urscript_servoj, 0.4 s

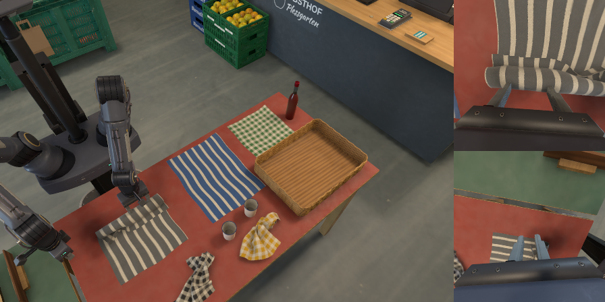R joints 3 33 6 90 -27 61 91, 508 -236 171, 0 0 -100, -97 -25 0, 22. L joints -29 49 -11 105 -18 36 36, 433 55 63, 0 0 -100, -1 -100 0, 75. Torso joints 537. Base. Camera 1118 1 1216, -47 36 -80, 62 78 -1
servoj([0.0581, 0.5800, 0.1001, 1.5680, -0.4680, 1.0583, 1.5909]) # right
rq_move(204) # right
servoj([-0.5010, 0.8471, -0.1931, 1.8240, -0.3143, 0.6314, 0.6214]) # left
rq_move(80) # left
set_torso([0.537])
set_base([0.000, 0.000, 0.0000])

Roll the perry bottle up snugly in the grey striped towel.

servoj([-0.4795, 0.8683, -0.1866, 1.7672, -0.3097, 0.6616, 0.5991]) # left
